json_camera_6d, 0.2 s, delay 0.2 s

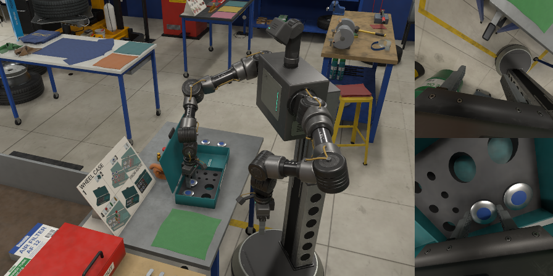R -81 224 2006, 1 84 54, -40 50 -77, 55. L 205 327 1509, 2 84 55, 2 -55 84, 79. Base. Camera 2168, -2 -84 -54
{"right": {"position": [-0.081, 0.224, 2.006], "rotation": [0.918, 0.205, -0.340, -0.396, 0.505, -0.767], "gripper": 0.055}, "left": {"position": [0.205, 0.327, 1.509], "rotation": [-1.000, 0.003, 0.029, 0.023, -0.546, 0.838], "gripper": 0.079}, "base": [0.000, 0.000, 0.000]}

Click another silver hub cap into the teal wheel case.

{"right": {"position": [-0.081, 0.229, 2.009], "rotation": [0.920, 0.200, -0.338, -0.392, 0.503, -0.770], "gripper": 0.046}, "left": {"position": [0.205, 0.326, 1.509], "rotation": [-1.000, 0.003, 0.029, 0.023, -0.546, 0.838], "gripper": 0.079}, "base": [0.000, 0.000, 0.000]}
